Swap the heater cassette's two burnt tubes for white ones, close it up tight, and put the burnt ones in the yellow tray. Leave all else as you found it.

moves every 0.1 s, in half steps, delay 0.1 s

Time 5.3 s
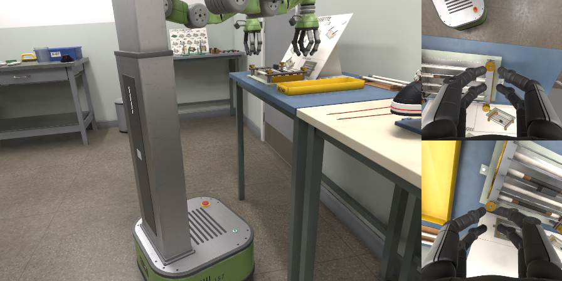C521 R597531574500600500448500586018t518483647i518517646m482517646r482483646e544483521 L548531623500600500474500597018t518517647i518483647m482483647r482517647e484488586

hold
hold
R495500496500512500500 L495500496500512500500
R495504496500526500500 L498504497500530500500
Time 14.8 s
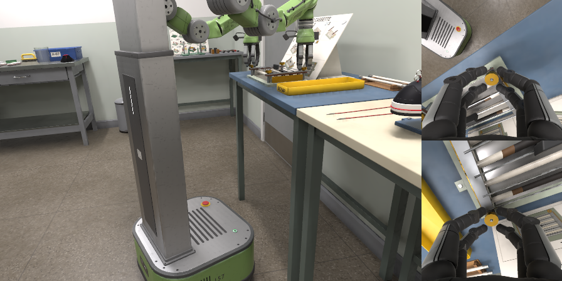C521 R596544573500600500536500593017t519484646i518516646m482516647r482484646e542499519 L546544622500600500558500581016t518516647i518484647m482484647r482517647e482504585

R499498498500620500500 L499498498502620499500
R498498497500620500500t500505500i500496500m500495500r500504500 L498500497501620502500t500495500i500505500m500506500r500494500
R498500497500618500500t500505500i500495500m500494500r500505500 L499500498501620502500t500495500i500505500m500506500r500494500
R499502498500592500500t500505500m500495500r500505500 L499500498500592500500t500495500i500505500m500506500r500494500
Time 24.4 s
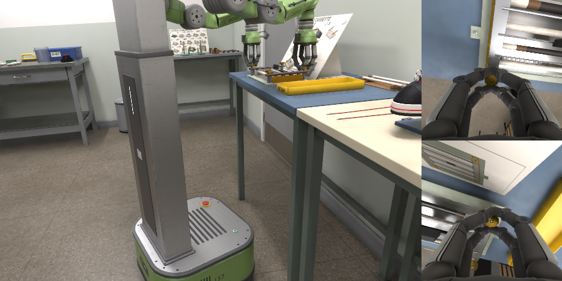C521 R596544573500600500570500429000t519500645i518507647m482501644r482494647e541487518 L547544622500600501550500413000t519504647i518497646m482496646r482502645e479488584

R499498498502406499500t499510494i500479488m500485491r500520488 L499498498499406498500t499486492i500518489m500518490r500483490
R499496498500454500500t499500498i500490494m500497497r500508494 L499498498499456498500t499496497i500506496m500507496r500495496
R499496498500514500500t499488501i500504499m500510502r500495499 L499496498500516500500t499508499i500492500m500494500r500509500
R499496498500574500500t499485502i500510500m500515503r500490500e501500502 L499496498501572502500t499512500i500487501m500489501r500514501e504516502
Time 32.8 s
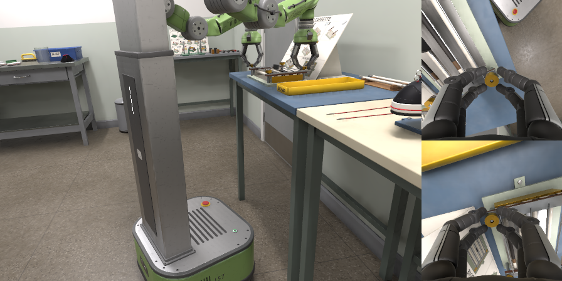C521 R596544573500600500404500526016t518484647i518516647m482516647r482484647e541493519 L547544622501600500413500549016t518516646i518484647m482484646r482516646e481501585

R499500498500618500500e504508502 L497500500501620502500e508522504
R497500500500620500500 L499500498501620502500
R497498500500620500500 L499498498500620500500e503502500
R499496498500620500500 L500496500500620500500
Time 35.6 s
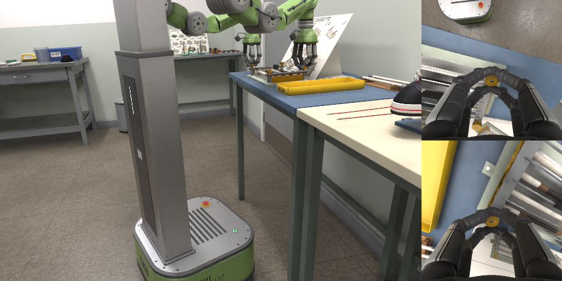C521 R596544573500600500422500562000t520498644i518504646m482502644r482496645e542495519 L547544622500600500439500580000t519505646i518497646m482495645r482502644e480495584

R499496498502380499500 L499494498500380500500
R499496498499380498500e502490503 L499494498500380500500e501484502
R499496498499380498500 L499496498499380498500
R499496498500380500500 L499496498499380498500
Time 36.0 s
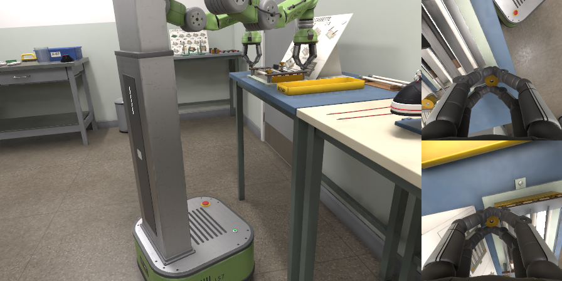C521 R596544573500600500402500478000t520498644i518505646m482502644r482496645e541493519 L547544622500600500400500503000t519505646i518497646m482495645r482502644e480491584

R499496498500380500500i500483491r500515492 L498496497500380500500
R498498497500380500500 L498496497500380500500e500496500
R498498497502378499500e500492500 L499496498500380497500e501504502
R499500498502380499500e499502498 L499500498499380498500e501502502
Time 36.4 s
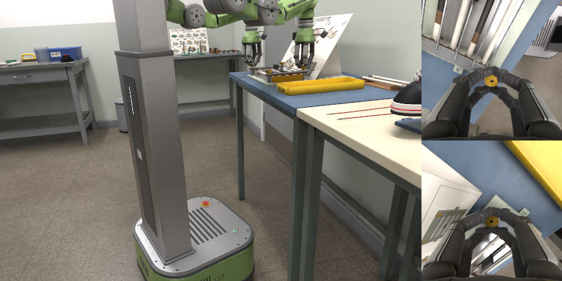C521 R596543573500600500457500410000t520497644i518504645m482502644r482496645e541490518 L547543622501600500435501424000t519505646i518497646m482495645r482502644e479489584

R499500498500380500500 L497500500500380500500e503502500
R499498498500380500500 L497498500500382500500
R499498498500380500500 L499498498500380500500e501502502
R499500498502380499500 L498500497499380498500
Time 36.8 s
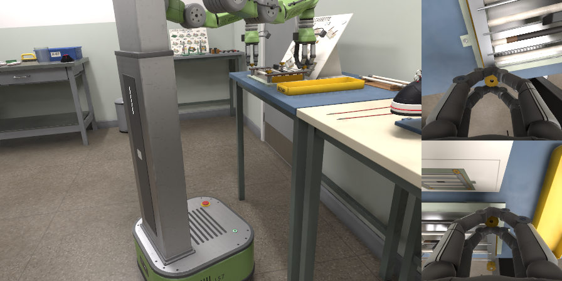C521 R596544573500600500543500410000t520497645i518503645m482502644r482496645e541487518 L546544622500600500519500402000t519505646i518497646m482495645r482502644e479488584

R497498500502380499500 L499498498499380498500e501502502
R499496498499388498500 L499496498500388500500
R499494498500430500500 L499494498500430500500
R499490498 L499492498500474500500
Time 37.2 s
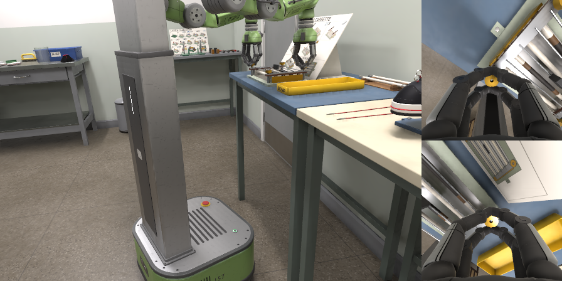C521 R596543573500600500593500463000t520497645i518503645m482502644r482496645e541484518 L547543622500600500580500440000t519505646i518497646m482495645r482502644e479487584

R499484498500496500500 L499484498e503502500
R497478500t499507497i500488494m500490496r500512494 L498478497e504504502
R497476500i500487494 L497476500e504500502
R498476497m500490495 L497476500t499489495i500514493m500513494r500490495e505496504
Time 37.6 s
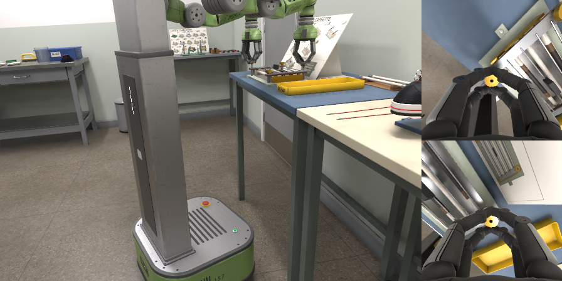C521 R596539573500600500594500465000t519497645i518503645m482502644r482496645e541482518 L547539622500600500582500442000t519505646i518497646m482495645r482502644e480487584

R499484498t499506497i500490495m500492496r500510495 L499484498
R499494498 Lt499491496i500511495m500510495r500492497
Rr500511495
Lm500510495
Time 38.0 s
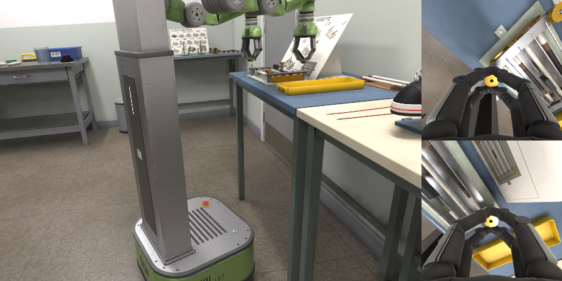C521 R596538573500600500593500465000t519497645i518503646m482502644r482496645e541481518 L547538622500600500581500442000t519504646i518497646m482495645r482502645e480487584

R499498496500502500500i500489495 L498498501500502500500i500512494r500491496
R500498487500514500500 L500498510500514500500t500491496m500511495
R503498478500532500500 L504498522500530500500m500510495r500492496
R504500472500558500500 L506498525502556499500t499490495m500511494r500491495
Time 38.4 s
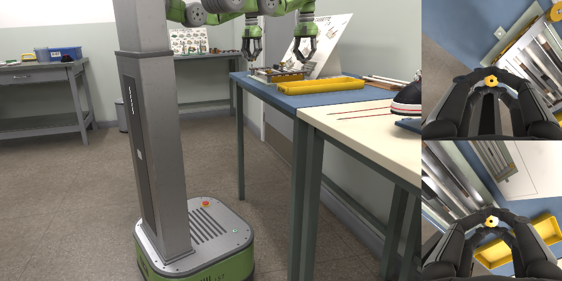C521 R596537570500600500589500454000t519496645i518503646m482502645r482496645e541482517 L547538624500600500575500433000t519504647i518497646m482495646r482502645e481487585

R504502472500580500500 L508500527502582499500i500514493m500512494r500490495
R504502472500596500500t499508496i500488493m500489495r500512494 L508500527500596500500t499489495i500515493m500513494r500489495
R504502472500602500500t499509496i500486492m500488494r500514493 L508500527501602502500t499488494i500517491m500515493r500487493
R502504473500604500500t499510495i500484491m500486493r500515492 L505502526503604500500t499487494i500518491m500516492
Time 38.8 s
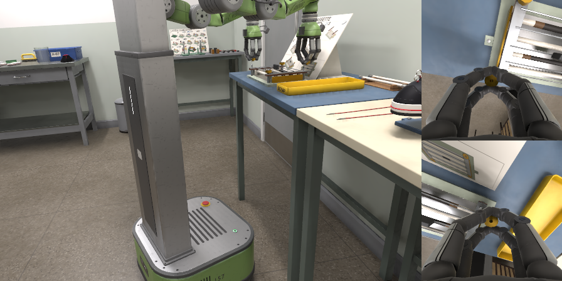C521 R597538565500600501541500409000t519496645i518503645m482502645r482496646e540486514 L549538630500600500517500401000t519504647i518497646m482495646r482502645e485489589

R502508473500604500500 L505504526502604499500t499490495i500515493m500513494r500489495
R502510473500604500500t499511495 L506508525500604500500m500513493r500489494
R504510475500604500500r500516491 L505510524500606500500i500513493m500511494r500490495
R503514478501604502500 L504512522502606499500t499487493i500518490m500516491r500485492
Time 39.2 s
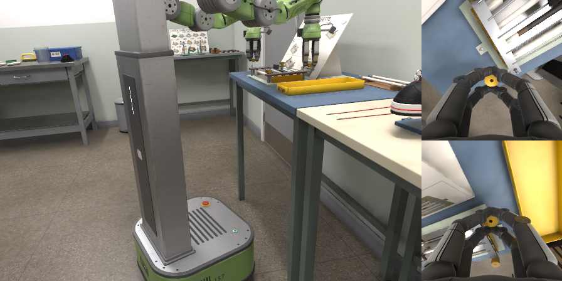C521 R598540559501600501465501406000t519496646i518503645m482501644r482496646e539492511 L551540636500600500442500418000t519504647i518497646m482495646r482502645e489492593

R503516480500604503500r500517491 L506516521502604499500r500486493
R501520484498604501500 L505520516500602500500
R500522487500598500500 L502522513500598500500
R500524490500578500500m500486493 L500524510502580499500t499489494i500515492m500514493r500488494
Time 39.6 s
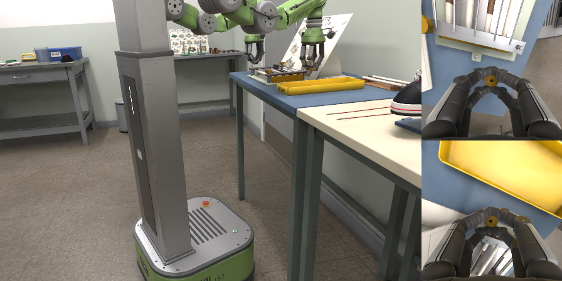C521 R599545556500600501410500456000t519496646i518503645m482502644r482496646e539497509 L552544640500600500402500480000t519504647i518497646m482495646r482501645e491496595

R500524493500556500500 L499526506503558500500
R499530496500530500500 L498532501503530500500t499487493i500518490m500516491r500486492
R498536497500510500500 L499538498500510500500t499488494i500517491m500515492r500487493
R499536498t499510495i500486493m500489494r500515492 L499538498i500516492m500514493r500489494
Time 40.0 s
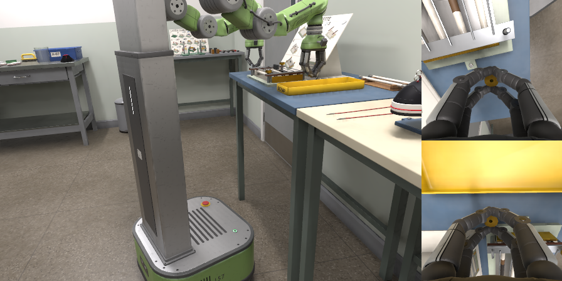C521 R599552555500600500402500482000t519496646i518503645m482501645r482495646e538501509 L552552641500600500400500507000t519504646i518497646m482495645r482501645e490500595

R499532498t499508496i500489495m500492496r500512494 L499530498
R497520500 L499520498502500499500r500488494
R499510498i500488494m500490496r500513494 L499510498m500514493
R499504498i500488494m500491495r500512494 L498506497i500517491
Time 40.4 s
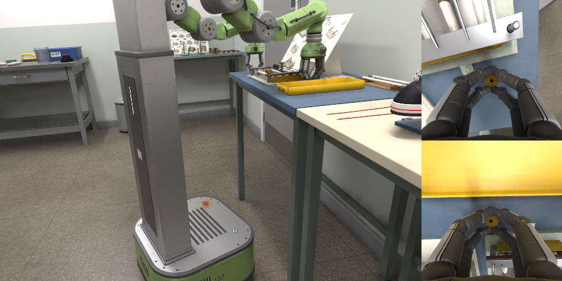C521 R599557555500600500402500482000t519497646i518503646m482502645r482496646e538503509 L552557641500600500400500507000t519504646i518496646m482495646r482501645e490501595

R499504498m500491495 L499504498t499490495i500516492r500488494
R497504500t499502498i500495497m500497498r500506496 L499502498t499495497i500509495m500508496r500495497
R499504498t499493500i500506500m500507501r500495500 L499504498t499506499i500496498m500496499r500506500
R499504498t499487501i500513501m500514502r500488501 Lt499513500i500487500m500488501r500515502
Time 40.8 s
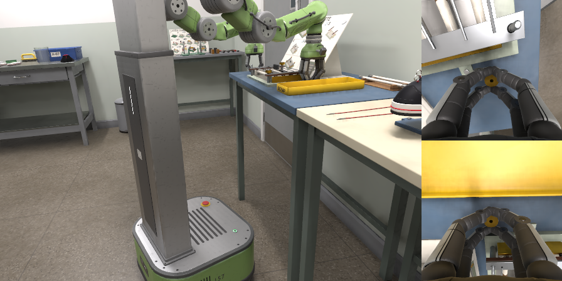C521 R599558555500600500402500482000t519496645i518503645m482503644r482496645e538503509 L552558641500600501400500507000t519504646i518497645m482496645r482502644e490502595

Rt499486502i500516502m500516503r500486502 Lt499514501i500485502m500486502r500516503
Rt500489501i500514502m500513502r500487502 Lt500511501i500485502m500488502r500516502
Rt500492501i500509501m500505501r500491501 Lt500507501i500494501m500494501r500508501
R498498497i500506501m500501500r500493501 L497498500r500506500
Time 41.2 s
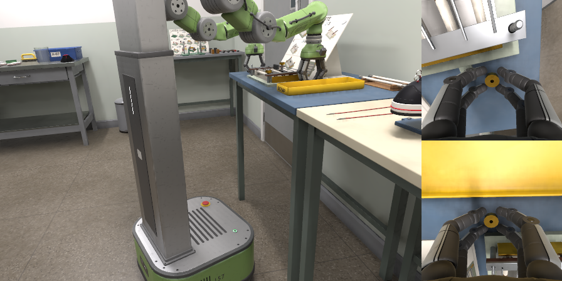C521 R599558555500600500402500482020t518481647i518517646m482518647r482483647e538503509 L552558641500600501400500507020t518518646i518482646m482483647r482518646e490502595

R499484498r500495500 L497482500t500501500i500501500m500501500r500501500
R499464498500502500500t500504499i500495499m500494498r500506499 L499464498500502500500t500494498i500509497m500509497r500491497
R497450500500516500500t500510497i500486495m500487495r500516495 L500454497500516500500t500488496i500515494m500516494r500483494
R496444498500534500500t500514495i500479492m500481492r500522492 L500450497500534500500t500499501i500499501m500499501r500500501
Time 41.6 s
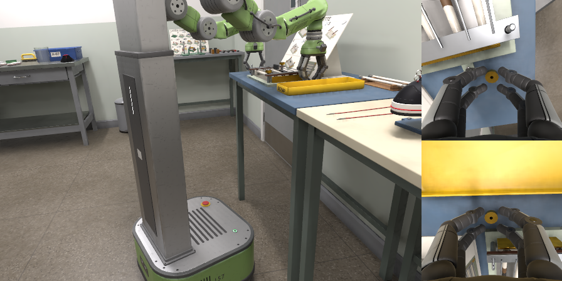C521 R599552555500600501401500486016t518483646i518515646m482513645r482485646e538501509 L552552641500600501401500512009t518514645i518489644m482490644r482512644e490500595

R492444499500562500500t500499500i500500501m500502501r500499500 L502450496500560500500t500503502r500505503
R486446501500586500500t500495503i500509504m500510504r500491504 L505452496500584500500
R476450505500600503500t500493503m500511504r500490504 L512456496501596502500i500496501m500496501r500503501
R469456508500606503500e495486506 L520456493501602502500m500498500
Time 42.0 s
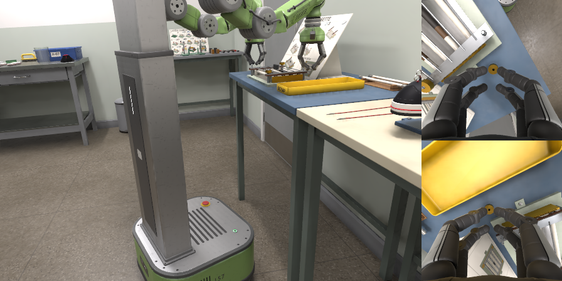C521 R596540556500600501410500543016t518483646i518515646m482515646r482485646e538499509 L554542640501600501423500564017t518517647i518483647m482484647r482517647e492497596

R462464509500608503500e482478499 L526462488500604503500e531492512
R454472509501608502500 L529468486498604501500e532494509
R448482511498608501500 L535474484500604500500e530486507
R447488512498608501500 L538480484500604500500
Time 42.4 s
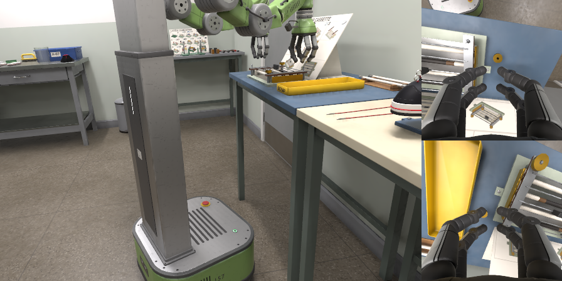C521 R587534558501600501469500595018t518483646i518517647m482517647r482483647e533498509 L560535638500600500490500599018t518517647i518483647m482483647r482517647e498495598

R445494514501608502500 L542486483500606500500
R445500514501608502500 L542492483502606499500
R444500512500606503500 L544496482502604499500
R444500512501608502500 L543498480500604500500
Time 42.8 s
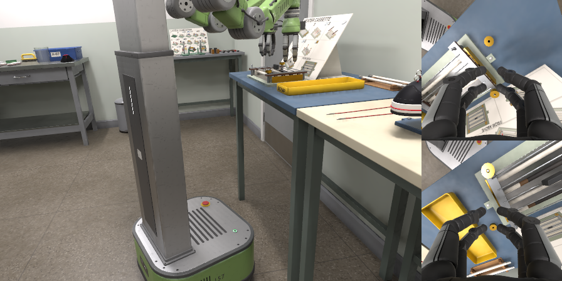C521 R575533561501600500547500588018t518483646i518517647m482517647r482483647e527499507 L570534635500600500563500577018t518517647i518483647m482483647r482517647e506494598

R446500511501608502500 L543498480500604500500
R446500511501606502500e475480486 L541500482502602499500
R444502512501594502500e475476484 L542500483500590497500
R447506512501578502500e481502492 L540502483500574497500e518496501
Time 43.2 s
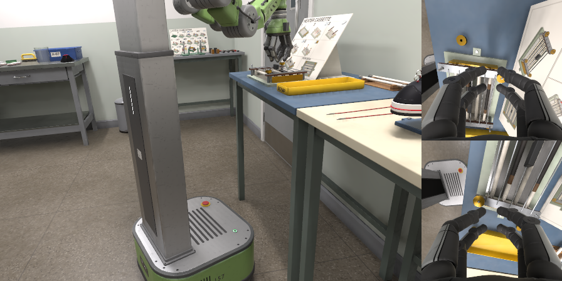C521 R564534564500600500595499532018t518483646i518517647m482517647r482483647e521496504 L580534631500600500599500514018t518517647i518483647m482483647r482517647e513492598

R459514508501552502500 L532512486502548499500
R474516505500526500500 L521516492502524499500
R487512502 L509512496
R496504501501502502500
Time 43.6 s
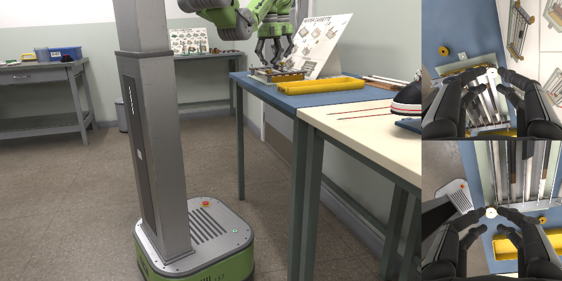C521 R558537566501600500600499507018t518483646i518517647m482517647r482483647e519500503 L585537629500600500600500491018t518517647i518483647m482483647r482517647e516491598

L498498497
R498500497500500500500
L499498498500500500500
hold
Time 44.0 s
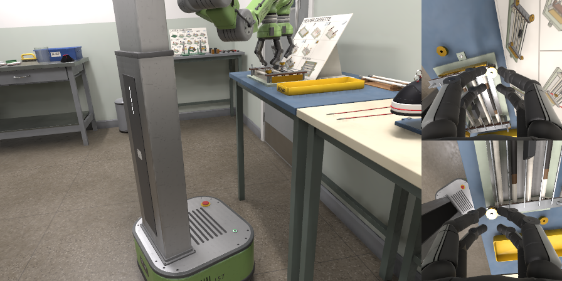C521 R557537565500600501600500507018t518483646i518517647m482517647r482483647e519500503 L585537629500600501600500491018t518517647i518483647m482483647r482517647e516491598

R499506498500488500500 L497506500500502500500
R499518498500470500500 L497522500498504501500
R499526498500468500500 L497530500498504501500
R499528498500482500500 L497528500
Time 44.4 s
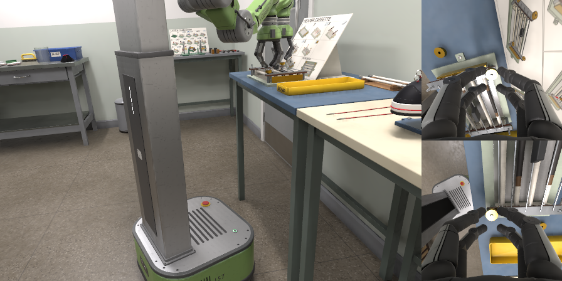C521 R557540565500600500597500523018t518483646i518517647m482517647r482483647e519502503 L585541629499600500599501489018t518517647i518483647m482483647r482517647e516492598

R499524498t500505500i500494500m500495500r500505500 L499520498t500495500i500505500m500506500r500495500
R499514498 L498512497
R499506498t500505500i500494500m500495500r500506500 L498504497t500495500i500505500r500495500
Rt500505500i500494500m500495500r500506500 Lt500495500i500505500m500506500r500494500
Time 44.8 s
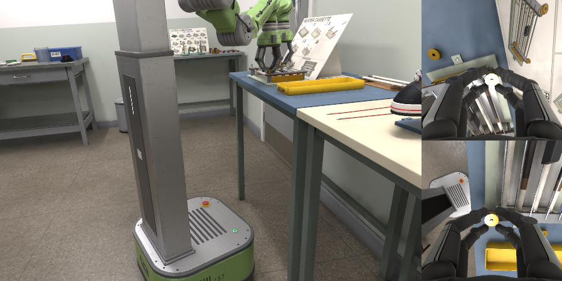C521 R557544565500600500597500525008t518488646i518512647m482513647r482487647e519504502 L585544629499600500599500489009t518512647i518487647m482488647r482513647e515493598

Rt500505500i500494500m500495500r500506500 Lt500495500i500505500m500506500r500495500
Rt500505500i500494500m500495500r500506500 Lt500497500i500505500m500506500r500494500
Rt500505500i500495500m500495500r500505500 Lt500501500i500506500m500505500r500494500
Rt500503498i500494497m500494497r500506497 Lt500495498i500505498m500506497r500494498
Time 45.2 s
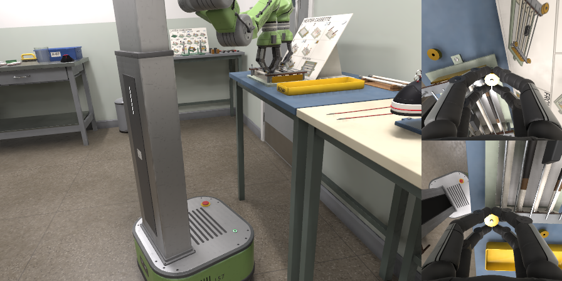C521 R557544565500600500597500525000t518493647i518507648m482508647r482493647e519504502 L585544629500600500599500489002t518510647i518492647m482493648r482508648e515493598

Rt500512495i500482491m500483492r500518491 Lt500488494i500515492m500516491r500485491
Rt500519490i500472483m500473485r500528484 Lt500483492i500520488m500521487r500479487
Rt500518491m500475486r500526485 Lt500487493m500519489
R499498498500472500500t500512494i500480489m500483491r500519489 L499496498502474499500t500488494r500480489
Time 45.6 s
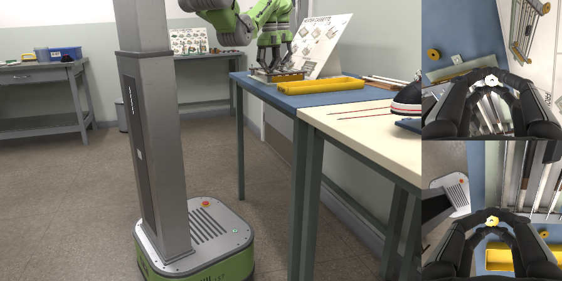C521 R557544565500600500597500525000t519497645i518503646m482502645r482496646e519504502 L585545629499600500599501489000t519505645i518494646m482496645r482506646e515493597

R499498498500426500500r500520489 L499496498502426499500i500518490
R499498498500392500500i500479488m500482490r500521488 L499496498500394500500t500487494i500519490m500520490r500479489
R496498498500382500500t499514493i500477487m500481489r500523487e498474497 L499496498499382498500m500517491e504490502
R498498497502380499500t499515491i500474485m500478487r500525485 L499496498500380500500t499487493i500519489m500520488r500479488
